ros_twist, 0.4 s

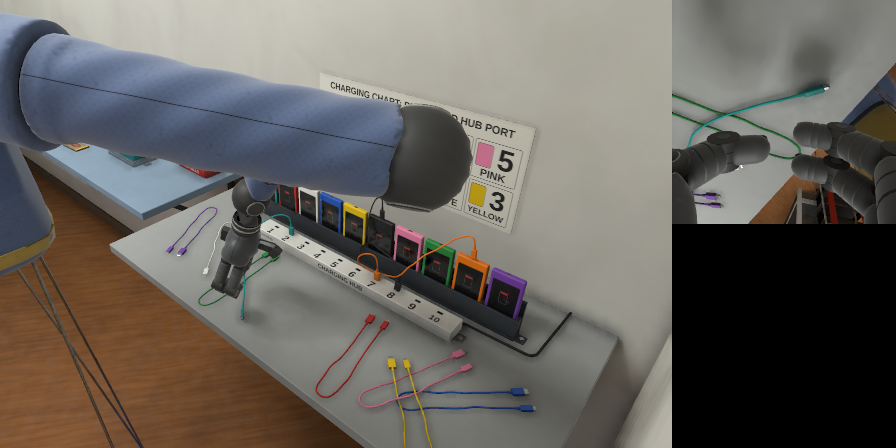R 481 -150 927, -7 29 -95, -87 -49 -9, 18, tips 0 -23 158, 15 17 160, -15 18 160. Base. Camera 39 -950 1661, 58 61 -54, 73 -69 1

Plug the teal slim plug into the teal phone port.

twist: {linear: {x: -0.008, y: -0.032, z: 0.004}, angular: {x: -0.04, y: -0.34, z: 1.85}}
gripper: {position: 0.015}
thumb: {thumb_x: 0.000, thumb_y: 0.003, thumb_z: 0.000}
index: {index_x: 0.000, index_y: 0.001, index_z: -0.001}
middle: {middle_x: 0.000, middle_y: -0.001, middle_z: 0.002}
cmd_vel: {linear: {x: 0.000, y: 0.000}, angular: {z: 0.000}}
